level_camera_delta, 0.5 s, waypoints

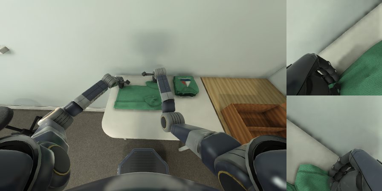R 96 605 589, 0 100 5, 5 -5 100, 2, tips 17 43 120, 21 59 123, 4 61 124, -13 61 122, -27 63 110. L -178 605 524, 0 100 7, -5 7 -100, 7, tips 16 -40 121, 21 -59 123, 4 -65 124, -12 -63 122, -28 -64 109. Base. Head 0 54. Camera 1419, 0 81 58, 100 0 0

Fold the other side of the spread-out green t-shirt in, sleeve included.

R500501497502500500499t500504499i500495499m500496500r500496500l500496500 L501501497501500500493t500493499i500505500m500505500r500505500l500505500 E499500
